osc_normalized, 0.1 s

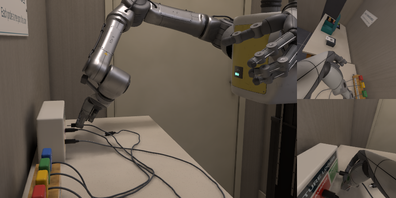R 683 -122 911, 52 -2 -85, -4 -100 0, 1, tips 18 38 122, 19 62 123, 7 49 67, -11 47 60. L 411 452 1185, 91 -19 -36, -4 -93 38, 104, tips 9 10 133, 25 -112 135, 7 -113 135, -11 -113 131. Camera 715 985 1206, -24 -95 -18, -97 24 0

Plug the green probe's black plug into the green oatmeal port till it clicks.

[0.013, 0.001, 0.001, 0.000, 0.000, 0.000, 1.00, 0.000, 0.000, 0.000, 0.000, 0.000, 0.000, 0.000, 0.000, 0.000, 0.000, 0.000, 0.000, 0.000, 0.000, 0.000, 0.000, 0.000, 0.000, -1.00, 0.000, 0.000, 0.000, 0.000, 0.000, 0.000, 0.000, 0.000, 0.000, 0.000, 0.000, 0.000]
